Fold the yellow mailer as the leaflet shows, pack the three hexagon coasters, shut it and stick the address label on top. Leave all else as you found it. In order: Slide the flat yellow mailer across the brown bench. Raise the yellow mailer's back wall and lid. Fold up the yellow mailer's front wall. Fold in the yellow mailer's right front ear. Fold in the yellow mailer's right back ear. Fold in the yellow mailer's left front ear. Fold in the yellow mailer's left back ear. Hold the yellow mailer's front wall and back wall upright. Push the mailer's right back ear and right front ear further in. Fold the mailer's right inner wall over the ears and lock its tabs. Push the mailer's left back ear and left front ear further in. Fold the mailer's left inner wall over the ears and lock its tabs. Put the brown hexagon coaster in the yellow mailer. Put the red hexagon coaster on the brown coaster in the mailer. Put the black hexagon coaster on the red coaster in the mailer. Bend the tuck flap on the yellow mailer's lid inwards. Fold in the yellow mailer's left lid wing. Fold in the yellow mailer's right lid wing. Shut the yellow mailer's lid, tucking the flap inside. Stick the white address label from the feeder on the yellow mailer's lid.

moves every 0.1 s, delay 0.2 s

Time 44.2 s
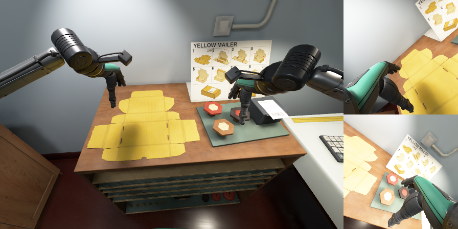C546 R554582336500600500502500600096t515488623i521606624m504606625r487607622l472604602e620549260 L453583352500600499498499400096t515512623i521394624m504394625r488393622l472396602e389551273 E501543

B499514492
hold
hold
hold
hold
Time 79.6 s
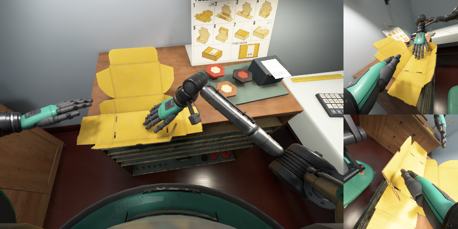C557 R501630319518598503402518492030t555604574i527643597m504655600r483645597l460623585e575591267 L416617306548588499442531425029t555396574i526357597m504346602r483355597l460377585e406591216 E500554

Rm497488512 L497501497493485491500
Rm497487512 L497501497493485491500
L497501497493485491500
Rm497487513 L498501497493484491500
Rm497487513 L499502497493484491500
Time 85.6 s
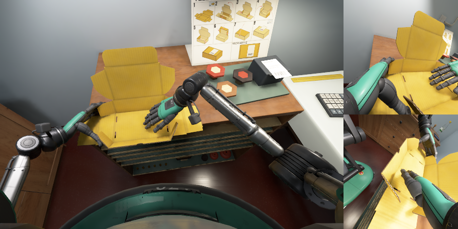C557 R501629319518598503402518493030t555604574i527643597m505653602r483645597l460623585e575591267 L438627312581558512514501401096t516537606i522369606m504369608r488369605l469375584e415591201 E500554

L520500490i499504503
L520501497
L514501503i500504503
L491499510
L471498516500501499500
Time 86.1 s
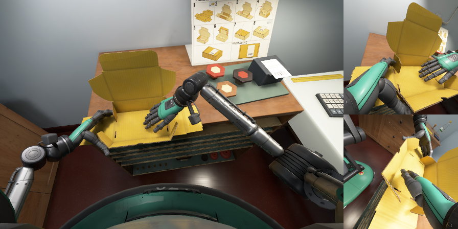C557 R501629319518598503402518493030t555604574i527643597m504653602r483645597l460623585e575591267 L446626307581558511514500401096t515536606i519371607m504369608r488369605l469375583e419589195 E500554

L471499519501504495500i501500500
L483501519501506492500i501498499
L490501520501508489500i501497498
L491501522502510488500
L490501523503510487500
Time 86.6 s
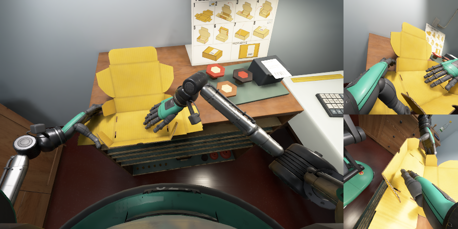C557 R501629319518598503402518493030t555604574i527643597m504653602r483645597l460623585e576591267 L438626314586551506507500400096t515537606i521372608m504369608r488369605l469375583e414592205 E500554

L492501522502509488500
Rm500487513 L501501514502506493500
L510501506502503498500
R503509499m499487513 L516503501
L515503499502500501500
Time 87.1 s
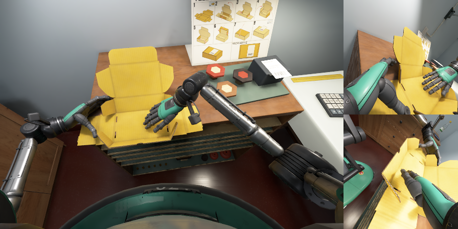C557 R501629319518598503402518493030t555604574i527643597m505654602r483645597l460623585e576591267 L436625323594534495493505400096t515537606i521371607m504369608r488369605l469375583e412595224 E500554

L511504492505499501500
L509504483508497500500
Rm499486513 L508505478509496499500i501501501
L508505479508496499500
L508504487505494499500
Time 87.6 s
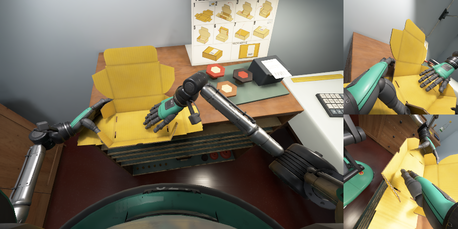C557 R501629319518598503402518493030t555604574i527643597m505654602r483645597l460623585e575591267 L443627318594535500495513401096t515537606i521369606m504369608r488369605l469375583e417597219 E500554

L510502495501491499500i500503502
L510501500500490498500i500504503
L510501501499491498500i500505503e511498486
Rm499487513 L507499502497495497500i500505504e501497492
L505497502494499495500i501505504
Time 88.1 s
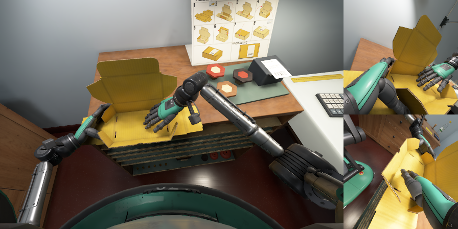C557 R501629319518598503402518493030t555604574i527643597m504653602r483645597l460623585e575591267 L447628315593533516510520402096t515537606i521368605m504369608r488369605l469375583e427598208 E500554

L504495503493501493500t503500501
L504494504493501493500t506500501i500505503
L504493504493501493500t508500501
L504493504493500494500t510500501
Rm499488512 L504492505493500494500t511500501i501502502l500501501
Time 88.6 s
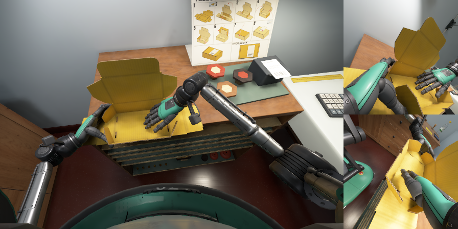C557 R501629319518598503402518493029t555604574i527643597m504653603r483645597l460623585e576591267 L447625315595527514512509401096t509536606i521372608m504369608r488369605l469374583e424597207 E500554

L504493505494500494500t512500500
Rm499488511 L504494504496500496500t513500500i501501501
Rm499489511 L503497503497500498500t513500500i501500500
Lt512499501
Li501500500
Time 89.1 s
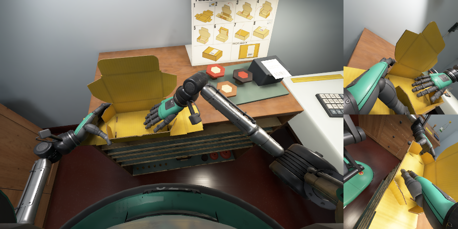C557 R501629319518598503402518493029t555604574i527643597m505653603r483645597l460623585e576591267 L448623316597521511511502401096t513537605i521372608m504369608r488369605l469376584e423597208 E500554

Rm498489511 Lt510498502i501500500
Rm498489510 Lt504495505m500504503r500503503l501502503
Lt500494506m500505504r500505504l501503504
Lm500505504r500505504
Lt501495503i500503501m500500499r500504503l501503503
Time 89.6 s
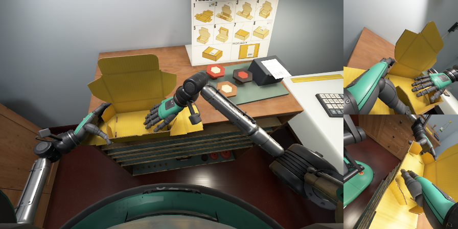C557 R501629319518598503402518493030t555604574i527643597m504653602r483645597l460623585e576591267 L448623316597521511511502401096t515537606i521371607m504371610r488371606l470376585e422596208 E500554

Rm499488511 Li500503502l501502502
L502499503t503496503m500498498
Rm499488512 L501499503
Rm499487512 L500499503t504496503
L500499503499500500500i500501501
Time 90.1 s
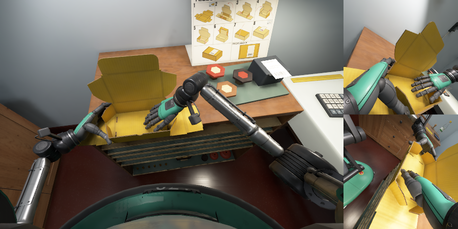C557 R501629319518598503402518493029t555604574i527643597m504653602r483645597l460623585e576591267 L448623316597521511511501401096t513536607i521372608m504373610r488376610l471380589e422596209 E500554

L499499503
Rm499487513
Li499502501
Lt504497502
Rm499488512
hold
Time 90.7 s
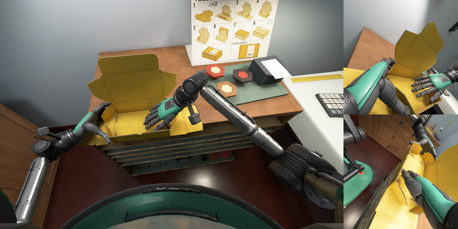C557 R501629319518598503402518493029t555604574i527643597m504653602r483645597l460623585e575591267 L447623316597521510510500401096t514535607i520372608m504372610r488376610l471380589e421596209 E500554

Rm499489512 Lt504497503
L500500502499500499500
L502500500500499497500
Rm499487513 L503501499500498495500
Rm499486513 L503504499499498492500
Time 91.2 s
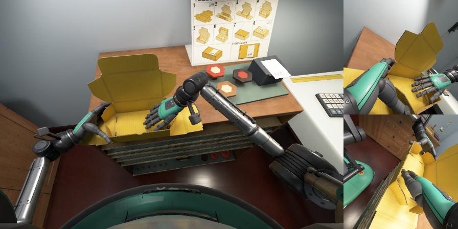C557 R501629320518598503402518493030t555604574i527643597m505654602r483645597l460623585e576591267 L447622316598520510510501401096t514535608i520372608m504372610r488376610l471380589e422597209 E500554

L502506501498498490500
Rm498487512 L502507502t503497502l500501501
Rm499489510 L503509501497499496500
L503510501t501496503i501501501
Lt500496503
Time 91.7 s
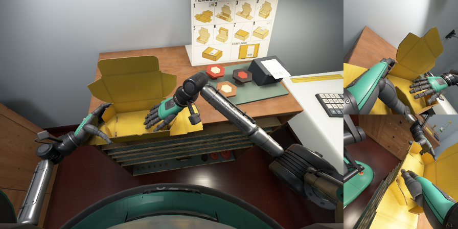C557 R501629320518598503402518493029t555604574i527643597m503653603r483645597l460623585e575591268 L447622316598513512512501401096t515535608i519373608m504372610r488376610l471380589e424598210 E500554

hold
hold
Rm500489512
R502507502m501489512
R504497506499499493500
R505487509m500490510
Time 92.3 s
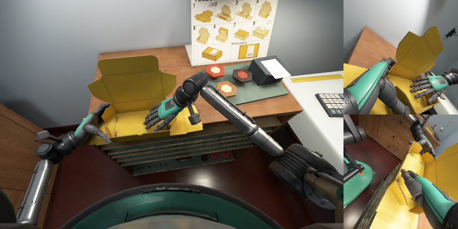C557 R501629320518598503402518493030t555604574i527643597m503654601r483645597l460623585e575591268 L447623316598514512511501401096t515535608i520372608m504372610r488376610l472380590e424597210 E500554

R504478508m500490510
R505473505499500497500m500495504
R518469505499500503500m500505494 Ll499500500
R535471508498500509500m500509491r499500500
R549481510498499512500m500509491
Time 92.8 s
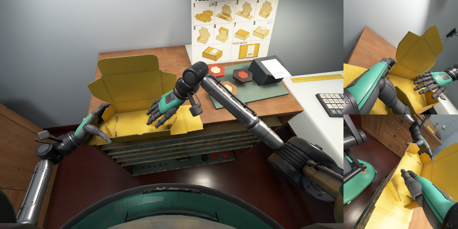C557 R503621321522597503403522492025t555604574i527643597m504643613r483645597l460623585e575589271 L447623316598514512512501401096t515535608i520372608m504372610r488376610l472380590e424597209 E500554

R555493511498499513500e533497478
R556504510498499511500
R553513509498499510500
R544525509499498509500
R531535507499498508500
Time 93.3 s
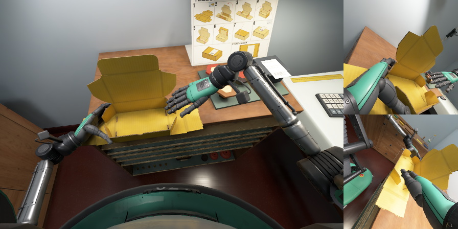C557 R525613325503600501401503490029t555604574i527643597m504653602r482645597l460623585e590586264 L447623316598514512512501401096t515535608i520372608m504372610r488376610l472380589e424597209 E500554

R510540505499497505500
R490538503499497503500
R475525500
R469511498500499501500
R466504496
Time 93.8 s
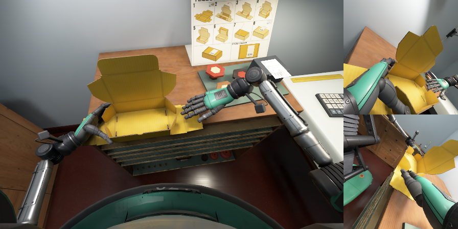C557 R536630328490599499402490485030t555604574i527643597m504653602r482645597l460623585e592588258 L447623316598514512512501401096t515535608i520372608m504372610r488376610l472380589e424597209 E500554

R465504496500500501500
R466504496i499500500
R466504496500500501500
R466504496r501500500
R466505495500500501500
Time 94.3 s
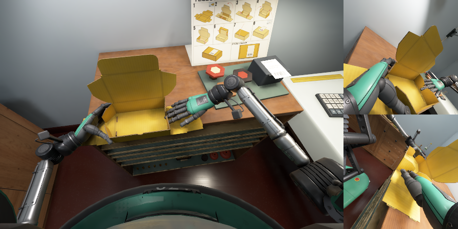C557 R520633325488599498402488485030t555604574i527643597m504654602r482645597l460623585e585591260 L447623316598514512512501401096t515535608i520372608m504372610r488376610l472380589e424597209 E500554

R466505496
R469504496500500501500i501501499 Lt500495503i500504502m500502501r499502502l500501502
R480502498t499501500 Lm500502502
R496501501t501500500
R514498504
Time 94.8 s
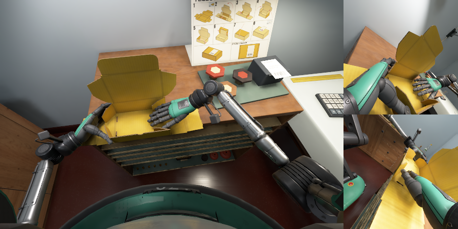C557 R501636323486599498402486485030t555604574i527644596m504653602r483645598l460623585e576594261 L447623316598514512512501401096t515534608i520372608m504373610r488377611l471379589e424597209 E500554

R530496506i500499501 Li500502502
R542492507
R547490506499501500500t502499500
R549487505499504501500t501500500r499500500
R549487501499507501500
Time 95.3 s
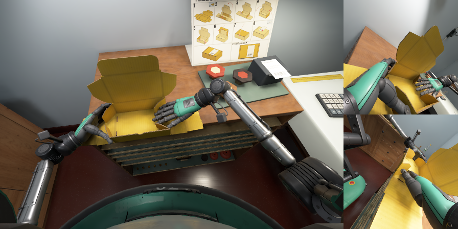C557 R511634324486599499402486485029t555604574i527643597m504653602r483645598l460623585e581593260 L447623316598514512512501401096t515534609i521373609m504374612r487377611l472381591e424597209 E500554

R547487493499510501500e528495472
R544488486499514502500t499500500
R538490479500516502500
R532492474500517502500
R526495471499518502500
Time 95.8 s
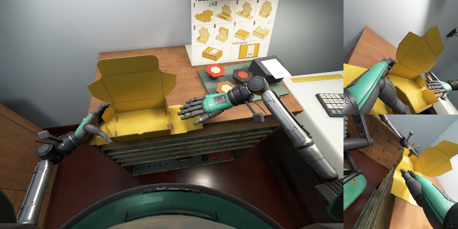C557 R536626322483599500401483499029t556604574i527643597m504653602r482645597l460623585e596589248 L447623316598514512512501401096t515534609i521373609m504374612r487377611l472381591e424597209 E500554

R522497469499518502500
R516501466500518502500
R510505463500517501500e496489437
R499515461500516501500
R490524461500515500500
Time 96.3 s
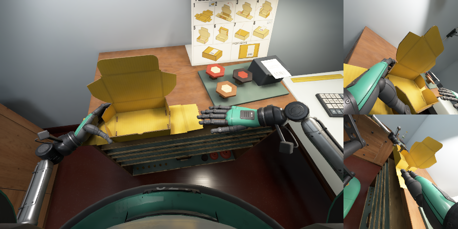C557 R549624306480598507407479530030t555604574i527643597m504653602r482645597l460623585e606583220 L447623316598514512512501401096t515534609i521373609m504374612r487377611l472381591e424597209 E500554

R483528463500513500500
R482529469500511501500
R483536481502510503500
R485540493503509504500
R488530505502507503500
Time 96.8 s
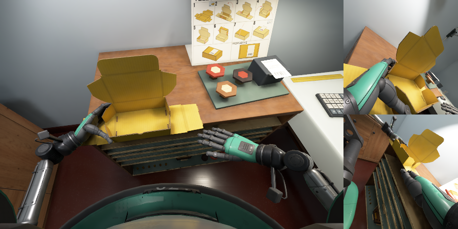C557 R544635288481597512418477552030t555604574i527643597m504653602r482645597l460623585e595578192 L447623316598514512512501401096t515533609i521373609m504374612r487377611l472381591e424597209 E500554

R490514516501505501500
R490503528500503500500
R490496533e491521524
R494482524e495512515
R497470511
